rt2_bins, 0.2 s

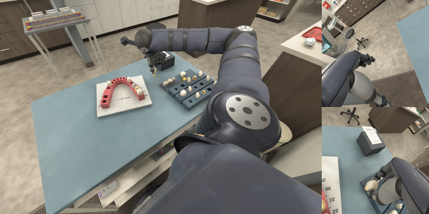R 478 -487 151, 0 0 -100, 30 -95 0, 9, tips 15 29 124, 15 62 125, 7 45 63, -10 43 56, -22 42 51. L 460 240 311, 0 0 -100, -100 0 0, 96, tips 15 12 123, 21 -106 124, 4 -106 125, -13 -107 122, -28 -104 102. Base. Head -52 52. Camera 97 -59 563, 38 -48 -79, -78 -62 0

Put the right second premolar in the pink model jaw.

0 151 144 128 128 128 101 255 128 128 128 128 128 128 128 128 128 128 128 128 128 128 128 128 128 128 128 128 128 0 128 128 128 128 128 128 128 128 128 128 128 128 128 128 128 128 128 128 128 128
